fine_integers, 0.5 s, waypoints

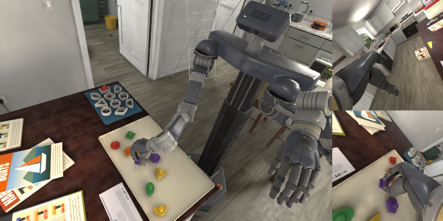R 602 -48 61, 0 0 -100, 30 -95 0, 8, tips 14 34 124, 25 56 126, 6 58 124, -10 40 63, -21 40 57. L 490 383 409, 40 15 -91, -85 -31 -42, 96, tips 15 12 123, 21 -106 124, 4 -106 125, -13 -107 122, -28 -104 102. Base. Camera 880 356 821, -53 -52 -67, -77 63 12
60170,-4831,6138,31027,4814,29,842,1431,3378,12392,2451,5642,12597,622,5799,12431,-963,4043,6302,-2081,3964,5693,48958,38273,40890,-22612,15863,-3501,9600,1507,1201,12308,2106,-10566,12423,400,-10619,12530,-1252,-10691,12154,-2812,-10438,10222,0,0,0

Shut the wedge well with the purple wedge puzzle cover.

55901,-16818,8562,29630,10489,40,0,1803,5298,11650,2148,4372,12134,547,4933,12018,-954,4083,5800,-2059,3968,5371,48922,38161,40936,-22601,15858,-3495,9600,1507,1200,12308,2107,-10566,12423,400,-10619,12530,-1251,-10691,12154,-2812,-10438,10222,7,3,3
